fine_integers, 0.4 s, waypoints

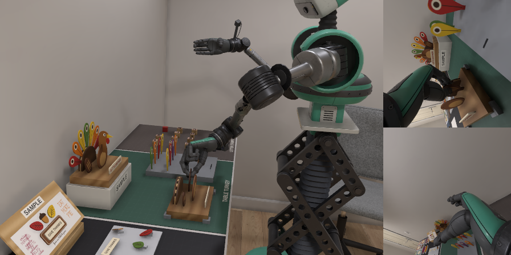R 471 -200 458, 16 99 -1, 99 -16 -5, 96, tips 15 -12 123, 21 106 124, 4 106 125, -13 107 122, -28 104 102. L 413 323 77, 3 76 -64, -100 -2 -6, 0, tips 15 -42 124, 23 -54 125, 8 -55 125, -10 -38 58, -22 -41 51. Base. Camera 202 1407 589, 19 -93 -30, -98 -21 5
47068,-19994,45761,-13552,-10990,-12840,9600,1494,-1203,12306,2111,10566,12424,395,10634,12532,-1255,10670,12162,-2813,10437,10222,41289,32324,7742,-17256,16537,7405,0,1473,-4221,12427,2316,-5448,12500,778,-5482,12475,-1017,-3778,5819,-2208,-4139,5086,0,0,0

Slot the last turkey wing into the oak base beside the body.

47065,-19977,45827,-13562,-10987,-12836,9600,1492,-1200,12307,2112,10562,12425,393,10631,12533,-1256,10666,12164,-2813,10435,10223,41289,32324,7142,-17170,16610,7362,0,1662,-6334,11522,2128,-4389,12037,583,-4400,11895,-1035,-3831,5796,-2174,-4140,5073,-67,17,1
